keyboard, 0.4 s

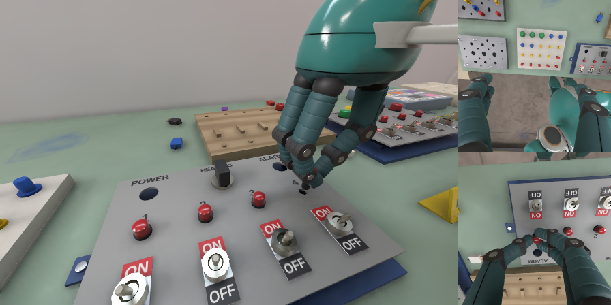R 95 111 143, -1 100 0, -96 -1 -29, 2, tips 0 -10 145, 12 8 146, -12 10 147. L -360 -208 4, 0 100 0, 95 0 30, 126, tips 0 75 145, 12 -74 147, -12 -74 147. Base. Head -18 33. Camera 183, 0 55 84, 100 0 0

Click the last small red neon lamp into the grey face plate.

R> a1 f10 j1 x2
